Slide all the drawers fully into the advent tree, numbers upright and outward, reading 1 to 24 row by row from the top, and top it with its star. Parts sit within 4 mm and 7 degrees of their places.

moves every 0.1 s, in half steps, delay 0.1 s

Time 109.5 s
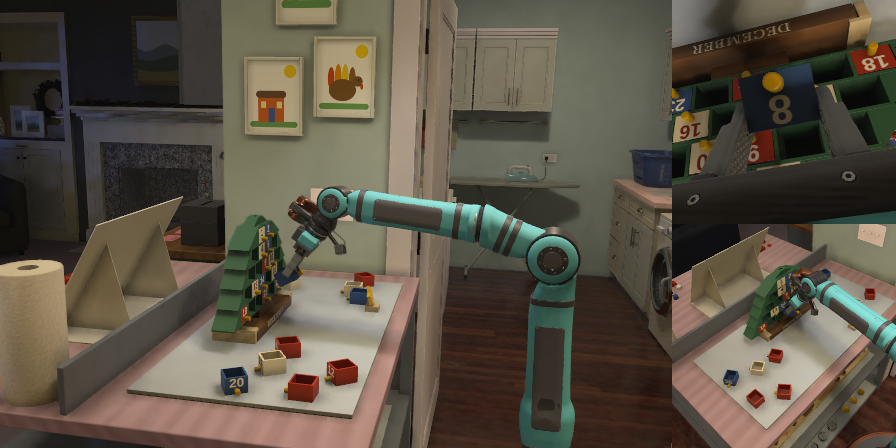C511 R472616674446583511480500402050

R493610528507502531500
R484612531506500528500
R485596523505500524500
R489578516503500516500
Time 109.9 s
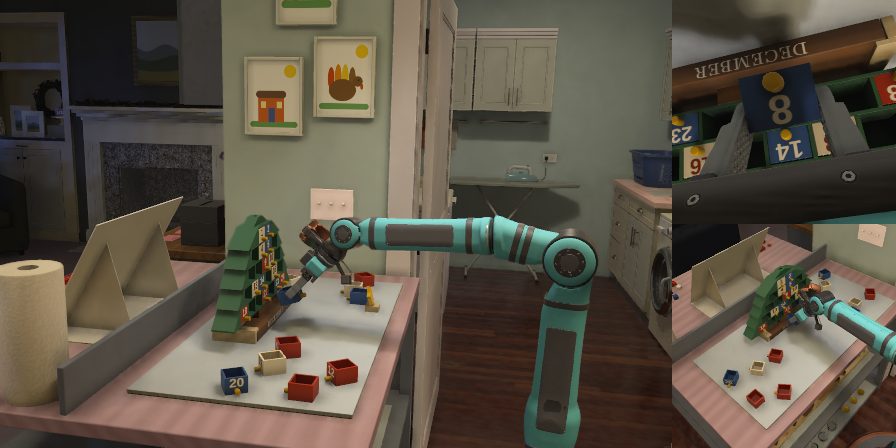C511 R472633678433573514479500402050

R496558508
R500546504
R500538500500500502500
R502532498
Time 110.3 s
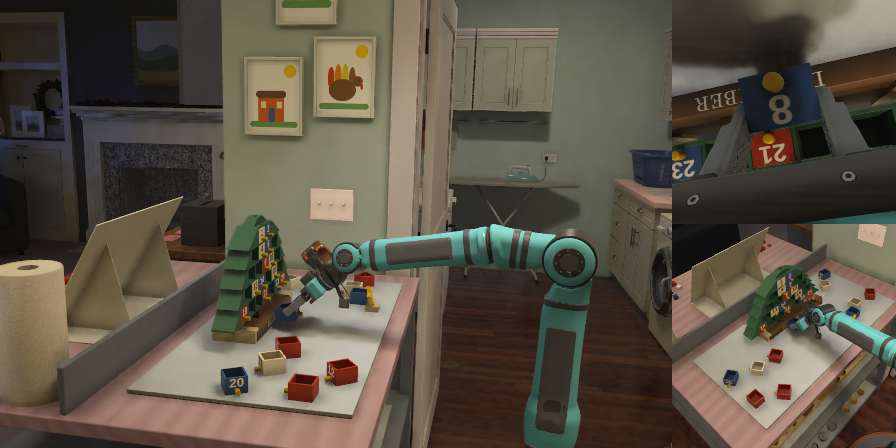C511 R470646680428568515479500402050

R502524498
R502516500
hold
R500508500
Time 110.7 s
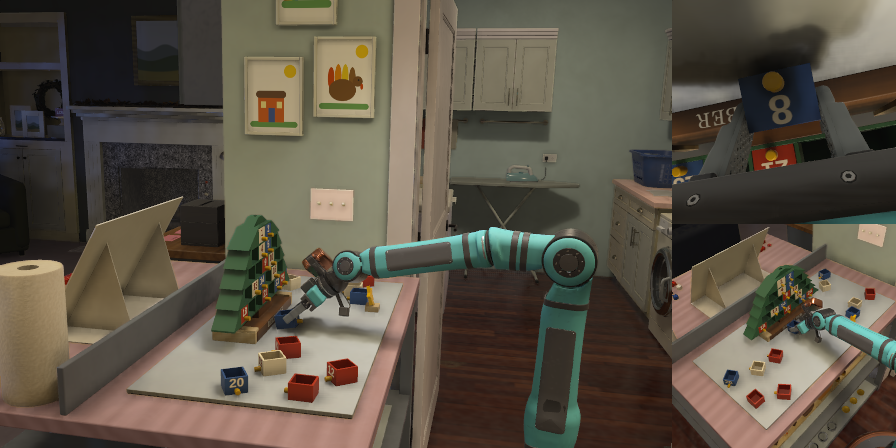C511 R470649680427567516479500402050

hold
hold
R498506500500500498515
hold
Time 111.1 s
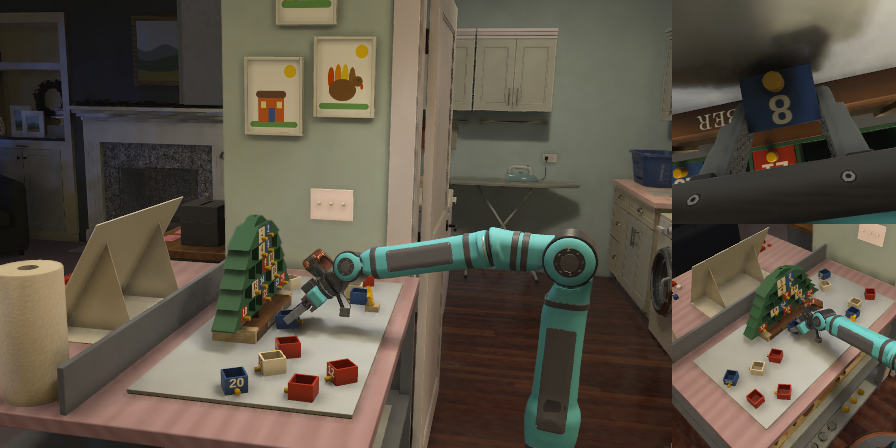C511 R471650680427567515479500402050

hold
hold
R508488498
R514476496
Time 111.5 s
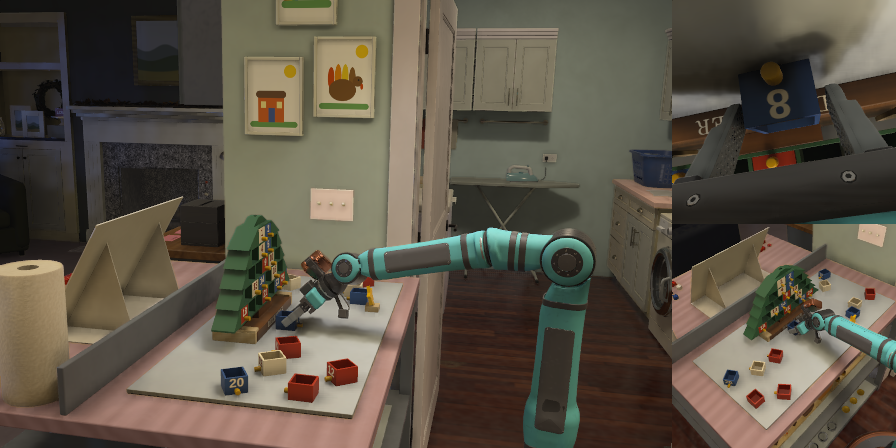C511 R470651680428567515479500402065

R518466496
R522458495
R520464496
hold
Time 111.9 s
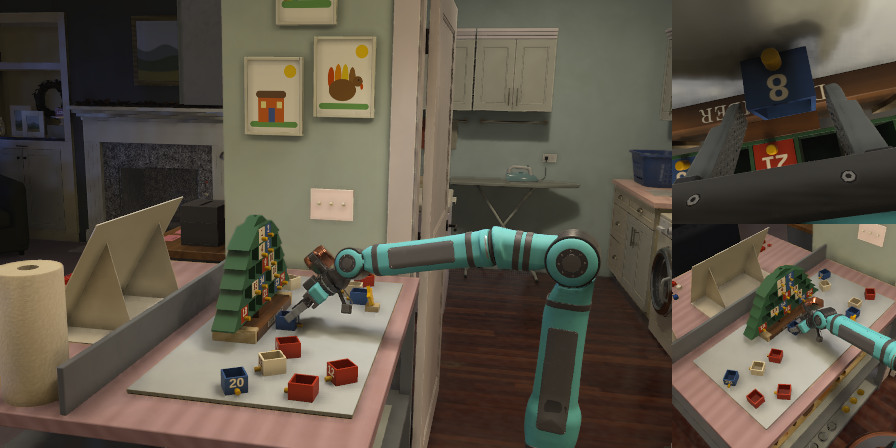C511 R473646679428568515479500402065

hold
R502496498
hold
hold
hold
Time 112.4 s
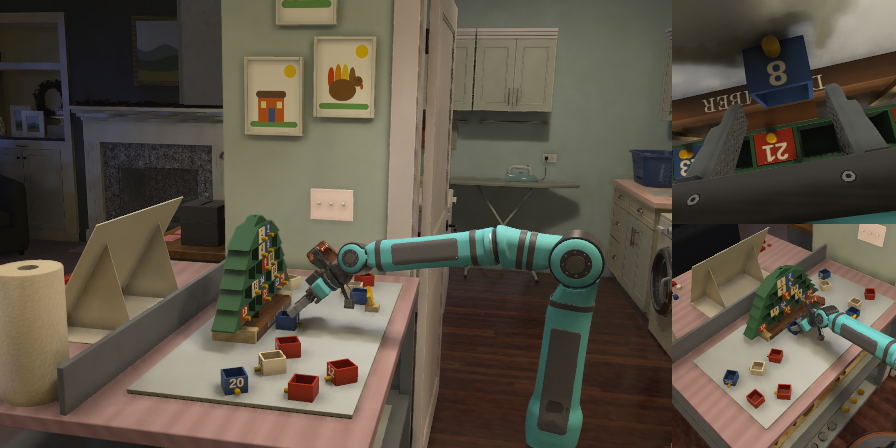C511 R474644679428568515479500402065

R508498498
R516498496500500498500
R526496493498500496500
R532494493498500494500
R532494493498500494500
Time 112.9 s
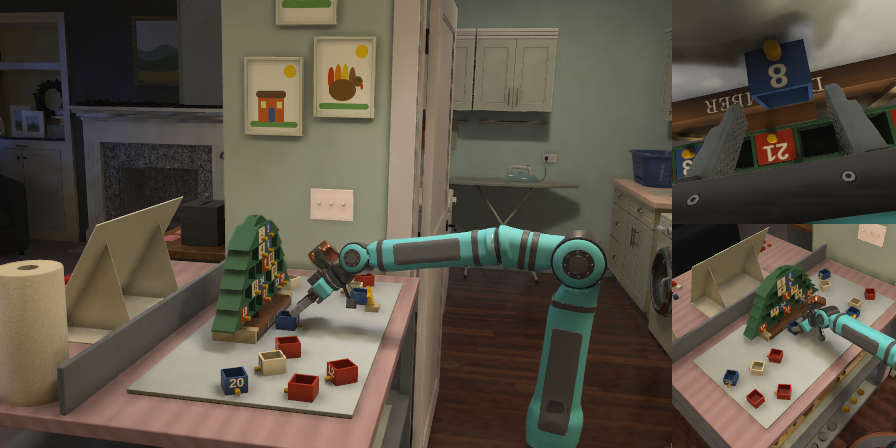C511 R476644679428568515479500402065

R528496493498500494500
hold
hold
hold
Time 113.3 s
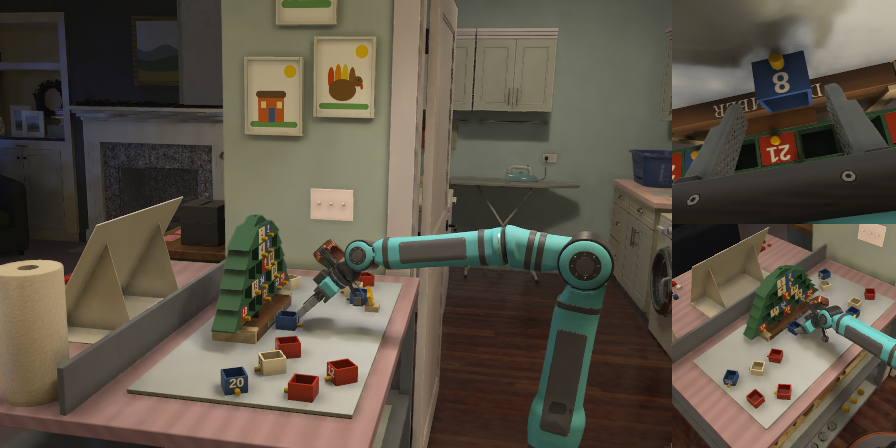C511 R480643678431571514479500402065

R502498500
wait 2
R496504500
R490512502
R480526505
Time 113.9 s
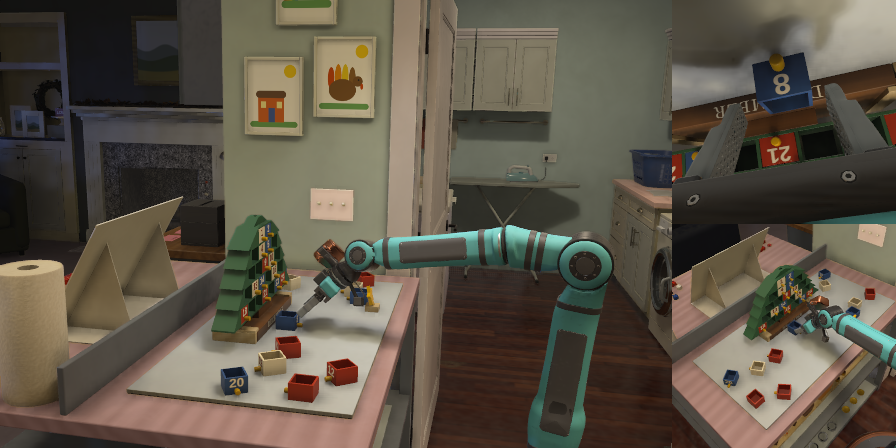C511 R480644678431571514479500402065

R472534507502500500494
R474534505
R478526503
R488514502500500500500
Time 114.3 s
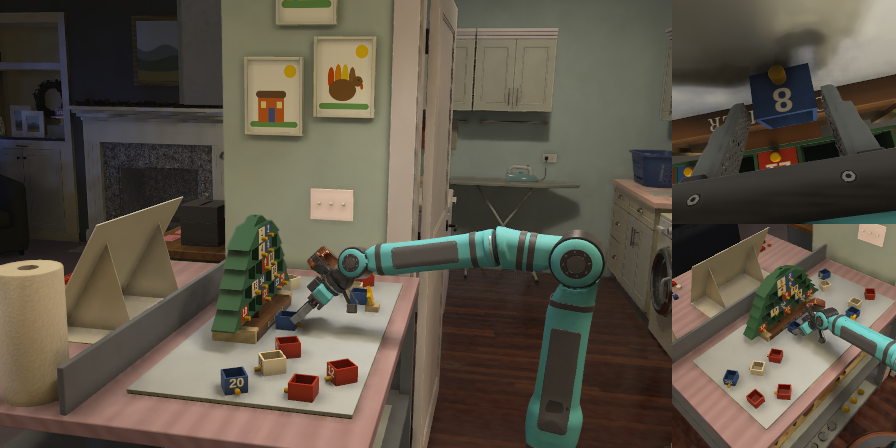C511 R475650679431571515479500402059

R496504502
hold
hold
hold
R502498498500500500485
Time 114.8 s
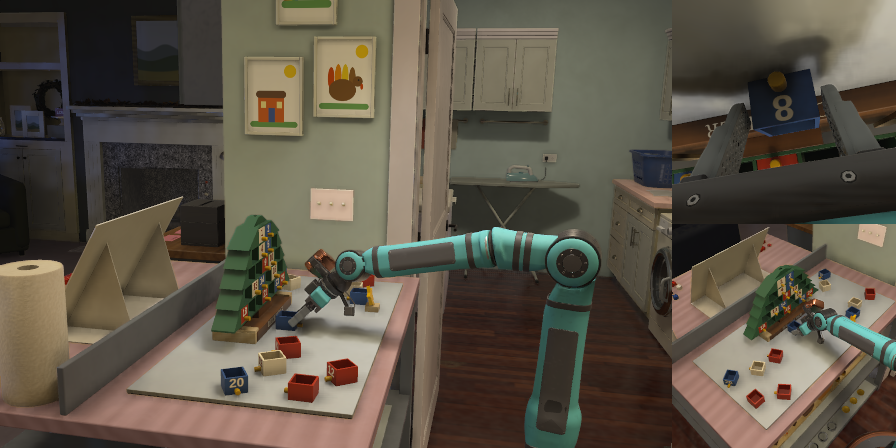C511 R474651679431571515479500402059

hold
hold
hold
hold
R502498500500500500493
R502498500500500500504
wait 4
R502486498
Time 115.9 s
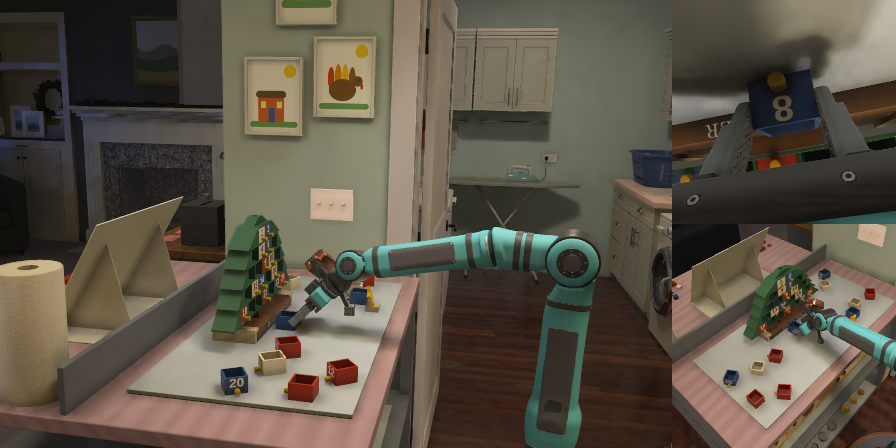C511 R474651679431571515479500402050

R500470498
R498442496
R496418492
R492394486
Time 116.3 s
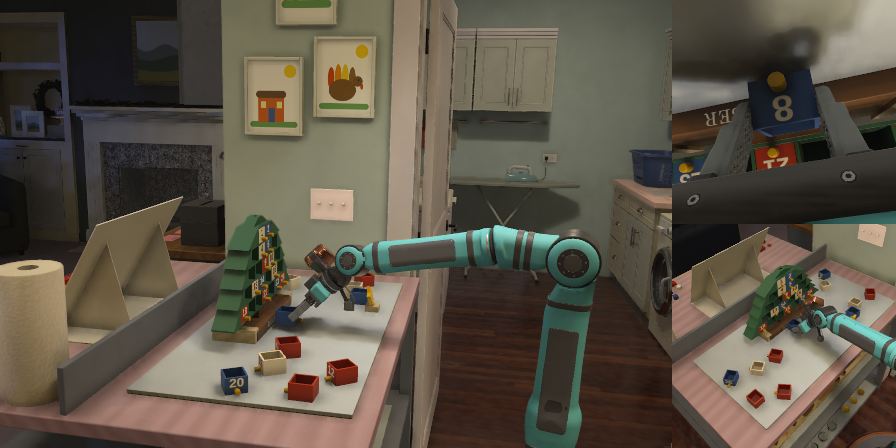C511 R474644679431571515479500402050

R489378480
R483374477
R479378479
R477400483
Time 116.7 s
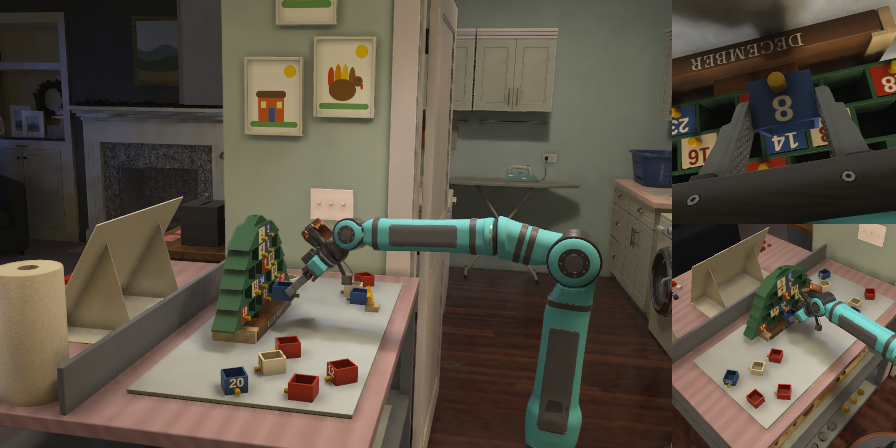C511 R471624675431571515479500402050

R476424489
R478454493
R482476497
hold
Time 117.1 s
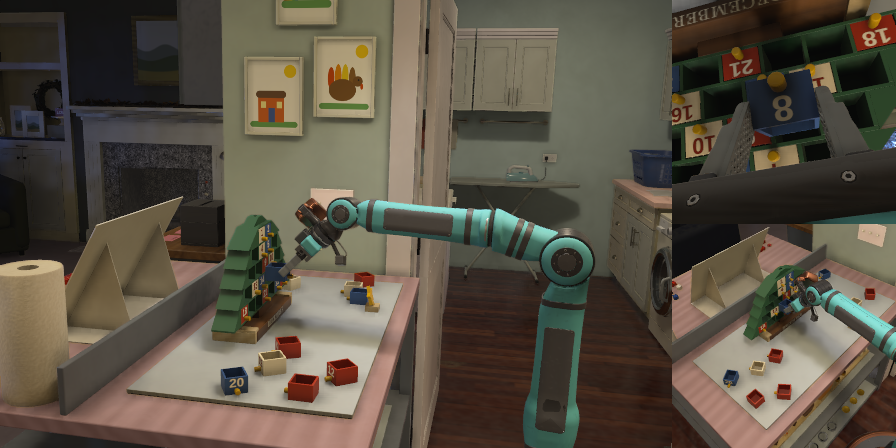C511 R467614674431571515479500402050

R496494500
hold
hold
hold
R492498502
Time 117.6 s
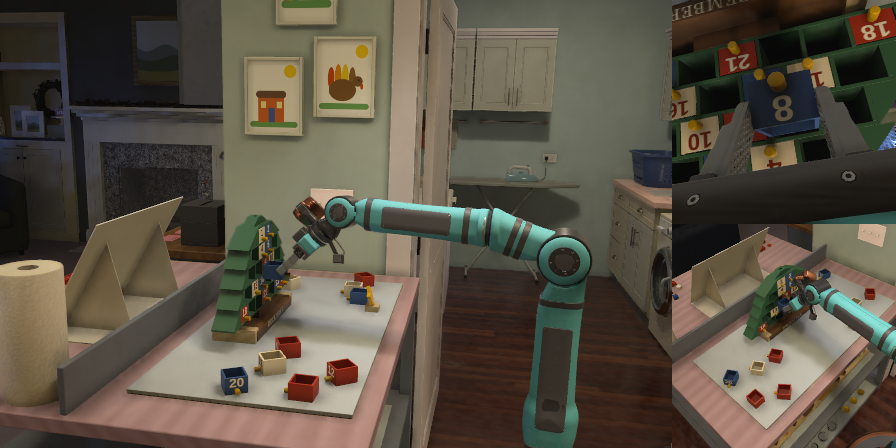C511 R466614674431571515479500402050

R484498503
R476500505
R476500505
R480498505
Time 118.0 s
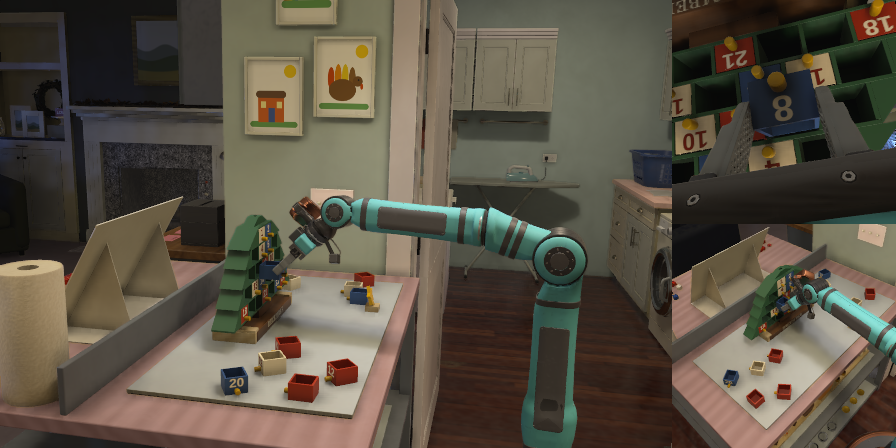C511 R463614675431571515479500402050

R480496505
R472496505
R464498507
R460498509
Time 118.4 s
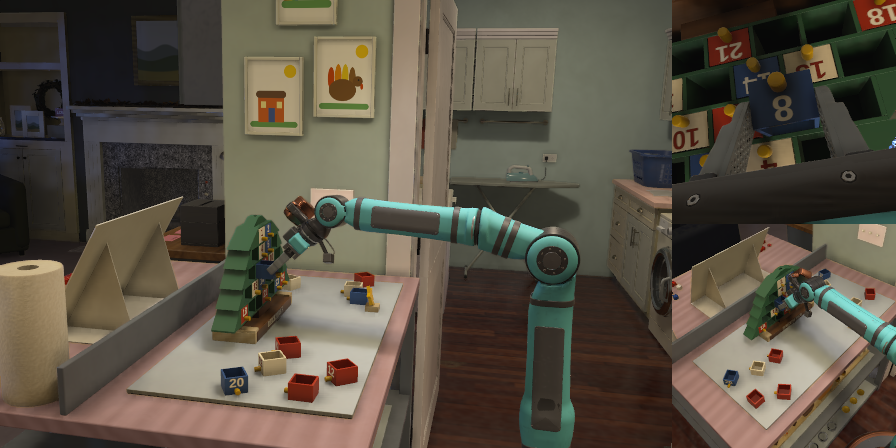C511 R458614676431571515479500402050

R466498507
R480496505
R492498502
R500496500
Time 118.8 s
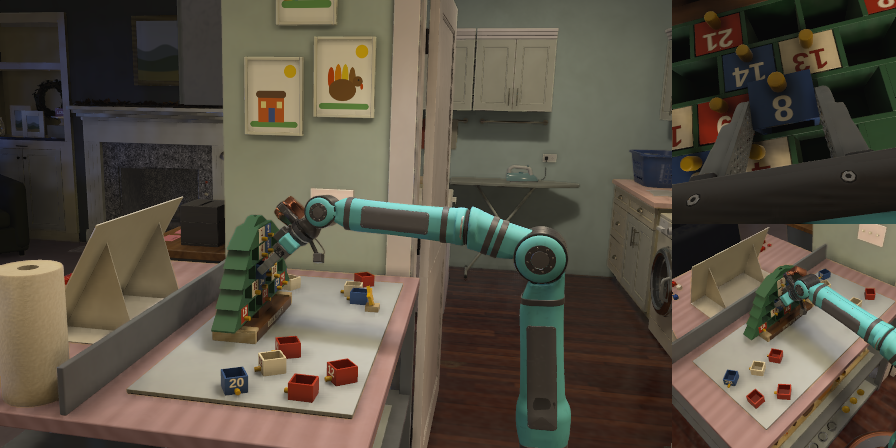C511 R453614677431571515479500402050

hold
hold
R502498500500500500510
R502496500500500500508
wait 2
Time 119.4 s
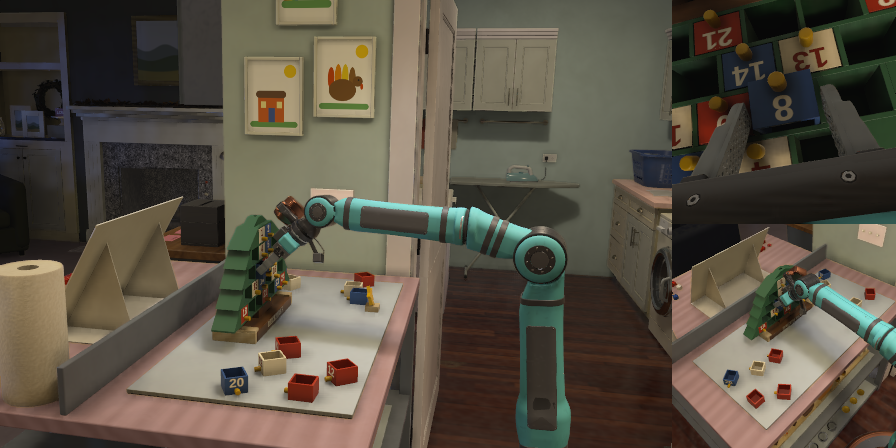C511 R453614677431571515479500402058

R512500496
R528502493
R538502491
R534500493
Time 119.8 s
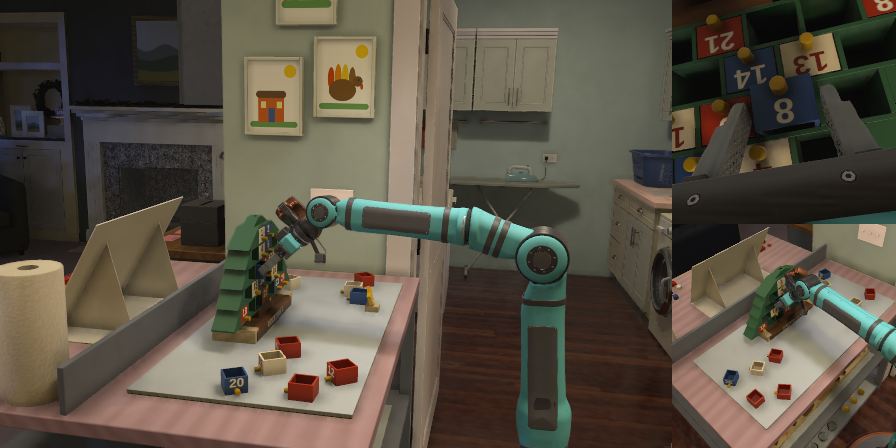C511 R455614676431571515479500402058

R522500495
hold
R504498498500500500463
R498498500
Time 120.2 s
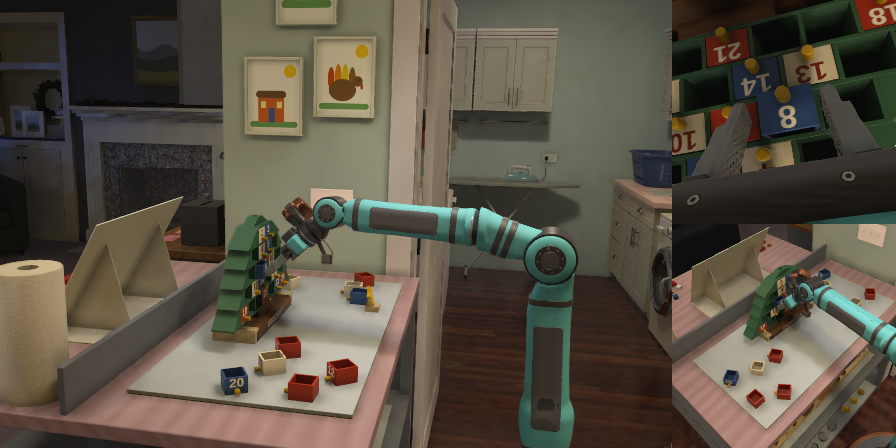C511 R459614676431571515479500402058

R490498502
R478498505
R472498507
R470498507
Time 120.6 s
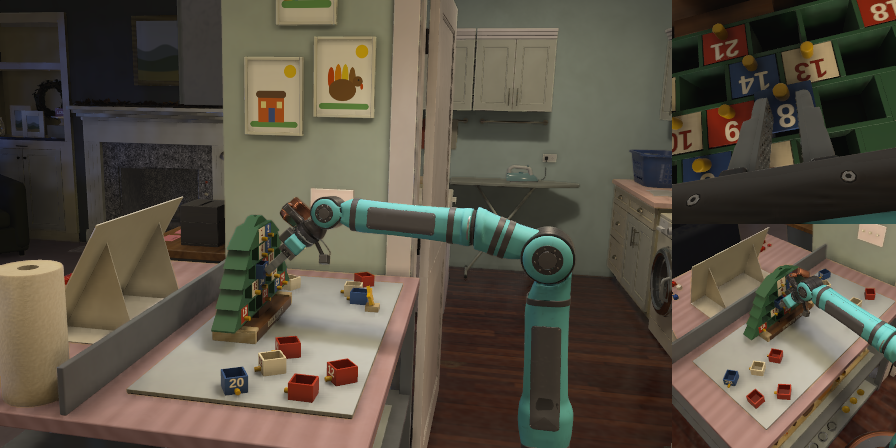C511 R457615676431571515479500402021

R476498505
R484496501
R492496502
R498496500
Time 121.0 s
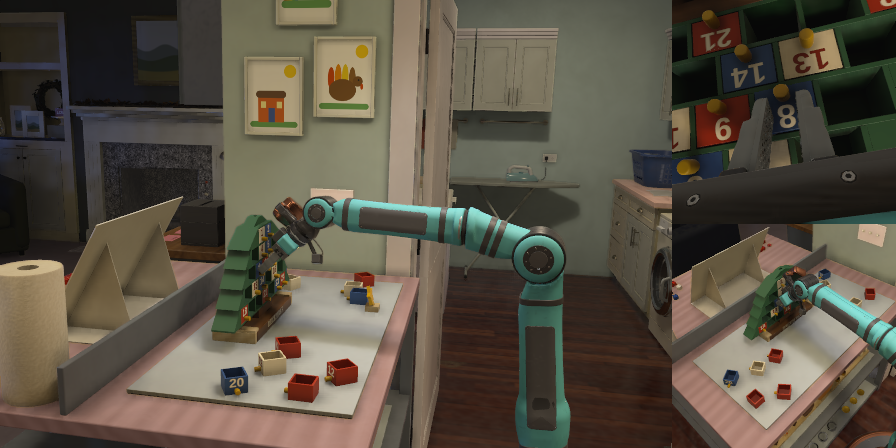C511 R452615677431571515479500402021

hold
hold
R514498498500508500500
R530498499498520498505
R554502507498540496500
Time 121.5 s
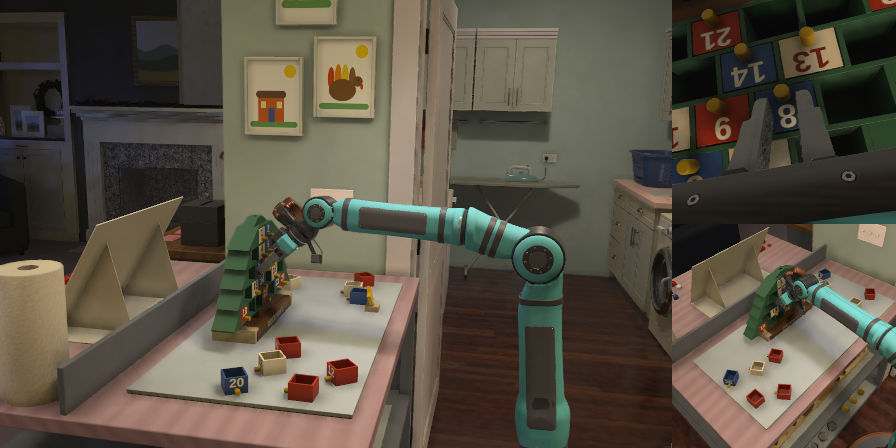C511 R453615677432571517476500403026

R574506522496560492508
R591516545495582490500
R598522567492598489510
R600528586491606488500
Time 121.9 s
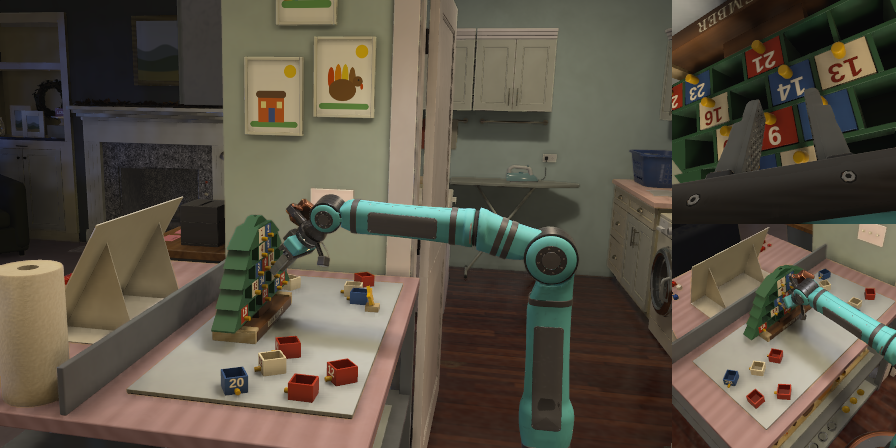C511 R467617683447575540439499421044

R598530598489610489509
R597532603487610489500
R598532603487612493508
R594532604486612495500
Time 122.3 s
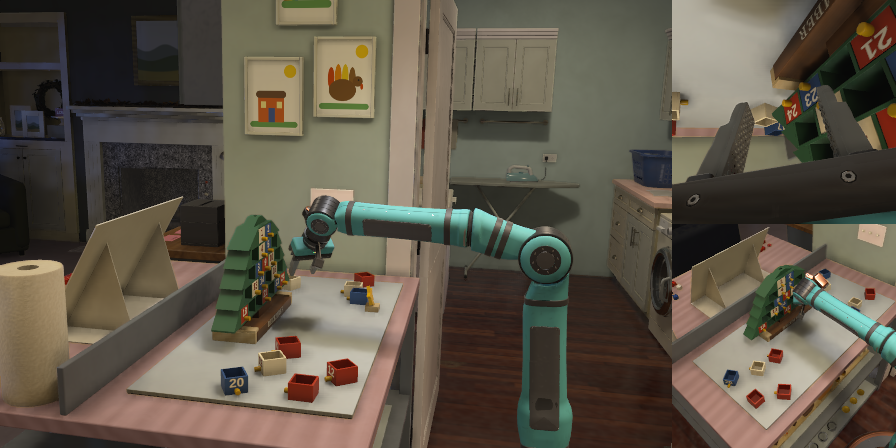C511 R483623700482581556404499471061

R591532604485612497504
R581534608485612499500
R571534608485612502500
R557534612485612504500
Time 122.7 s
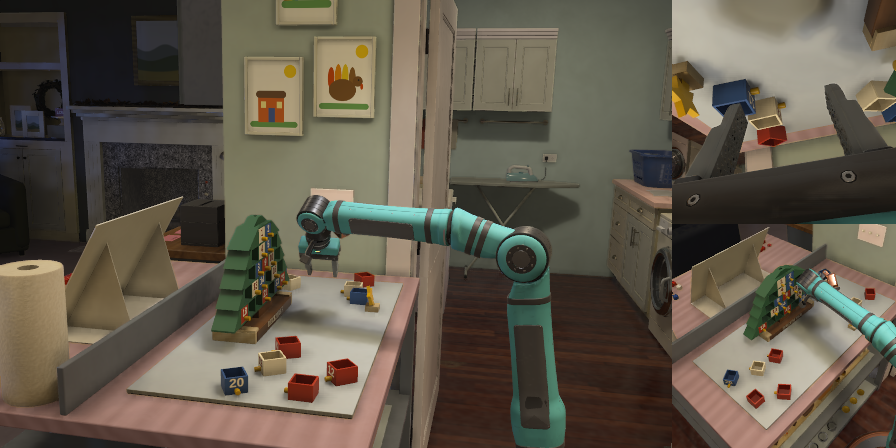C511 R496628717516586549406499534065

R549534612486610506500
R543534615487610508500
R541534615490610509500
R540532614492610511500
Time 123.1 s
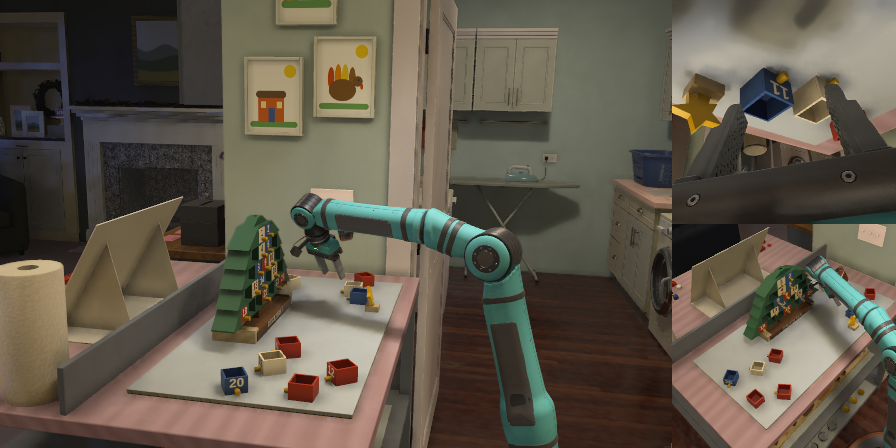C511 R503633734535590528438499579065

R538532612493606512500
R535532598497596511500
R531534582500582510500
R521528558500558507500
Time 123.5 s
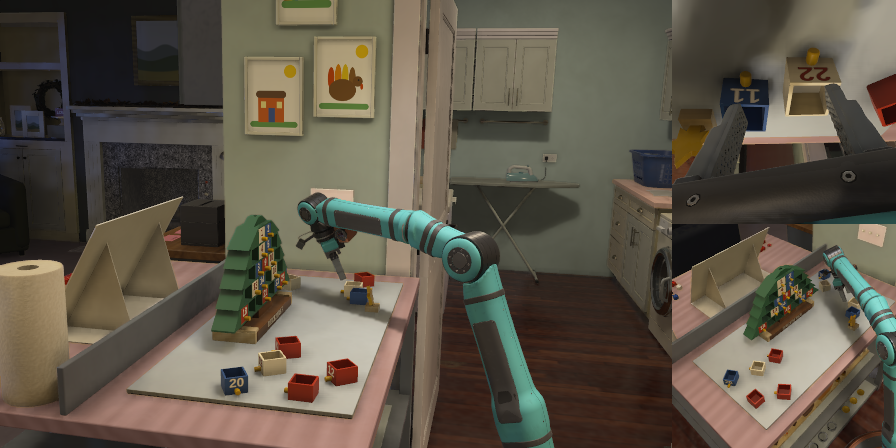C511 R509640754537593500499500600065

R514522536502538505500
R509512516
R504504506501508503500
hold
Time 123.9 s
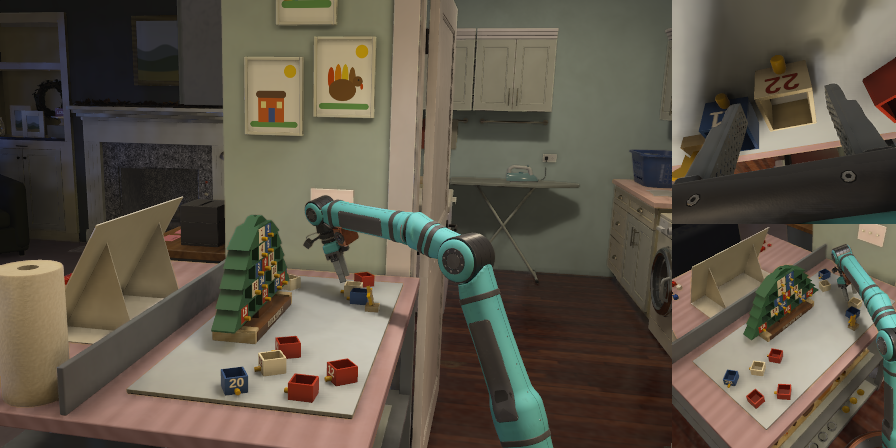C511 R511643759534594494516500599065

R501498498
hold
hold
hold
hold
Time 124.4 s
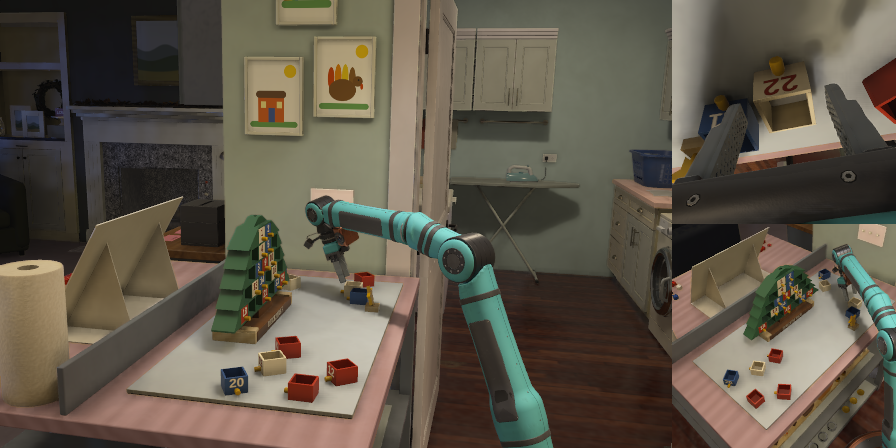C511 R511644759534594494517500599065

R499496496
hold
hold
R501496496
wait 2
R503504497
R508512496
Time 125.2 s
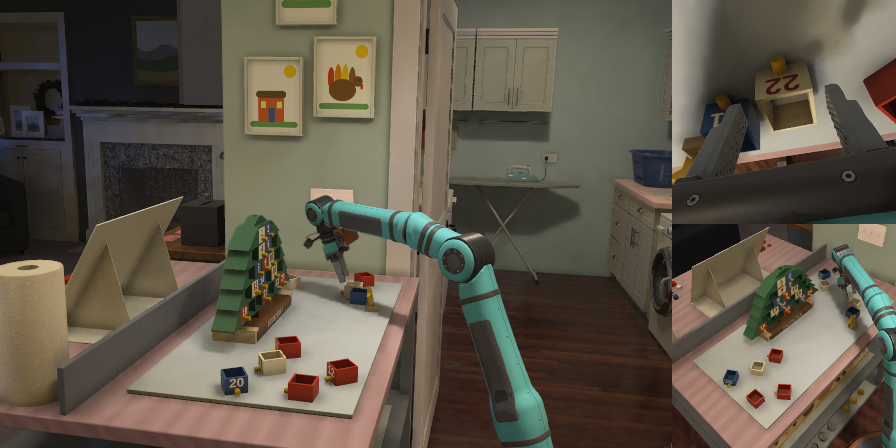C511 R511643758534594494517500599065

R510526495
R514534496500500500494
R512532495
R511526497
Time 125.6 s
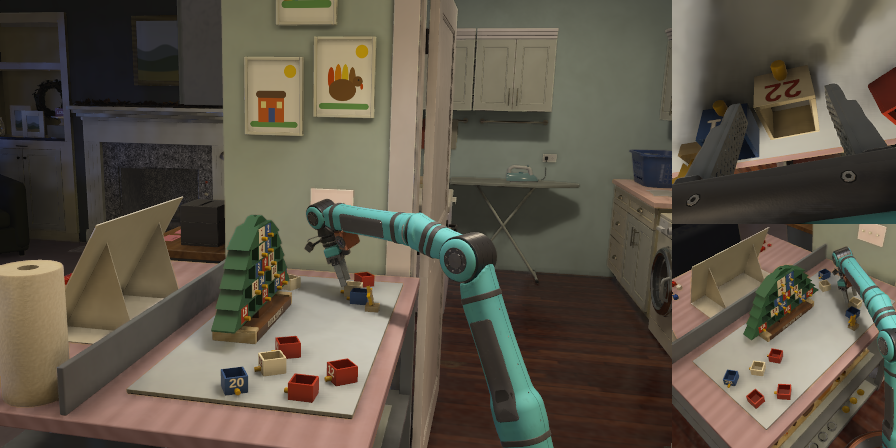C511 R512648758534594494517500599059

hold
hold
hold
R501496498500500500486
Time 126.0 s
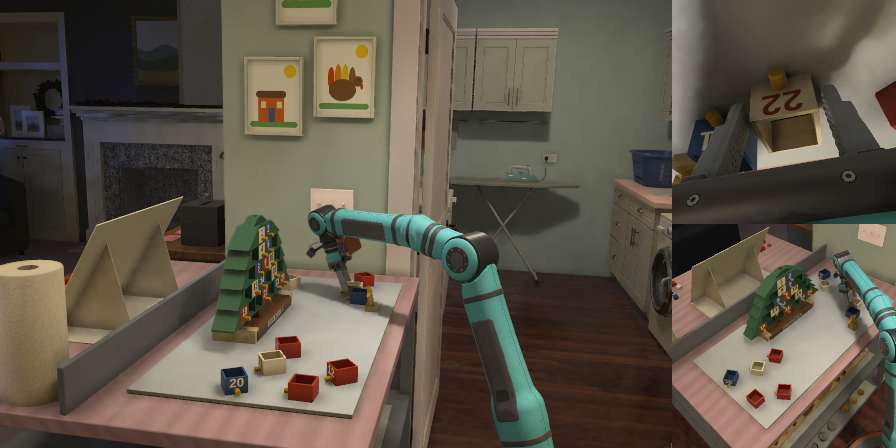C511 R513651758534594494517500599059

hold
hold
R501498496
hold
R501498496500500500493
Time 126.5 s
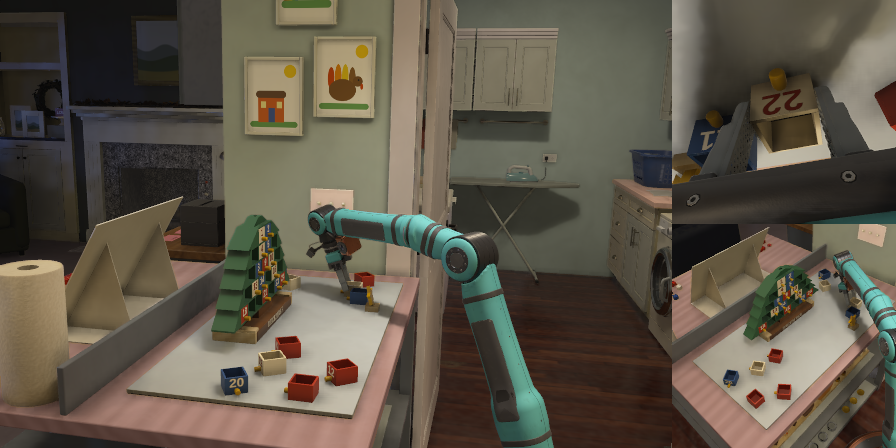C511 R513651758534594494517500599050

R501498498500500500504
hold
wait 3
R499494496500494500500
R496488492500484500500
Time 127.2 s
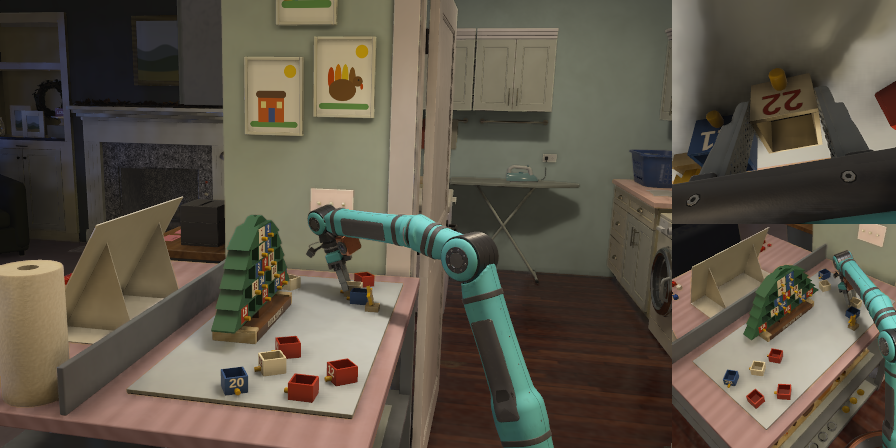C511 R513651758534594494516500599050

R490484484500464500500
R484482478502446501500
R477486471502422501500
R471490468500406500500
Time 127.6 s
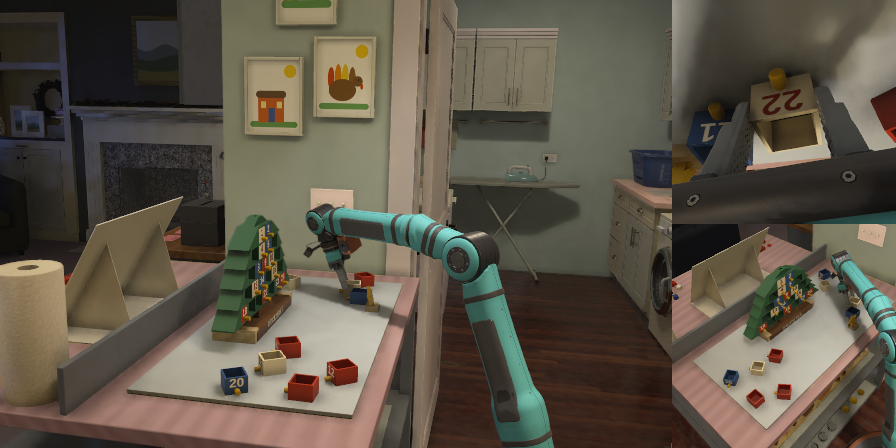C511 R511649756534594501495500600050

R468494465500394500500
R464494462500390500500
R463496463501390502500
R466496462501390502500
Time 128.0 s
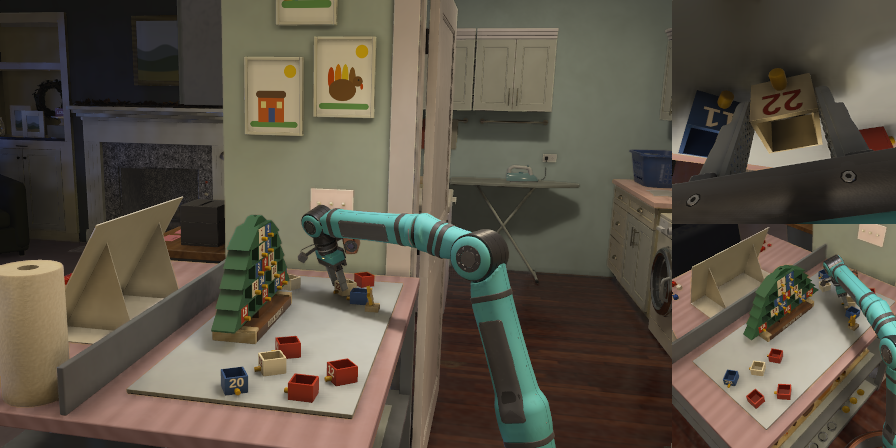C511 R506648751529594518446501584050

R467498466501396502500
R470500468500404500500
R476504473500424500500
R482508478500444500500
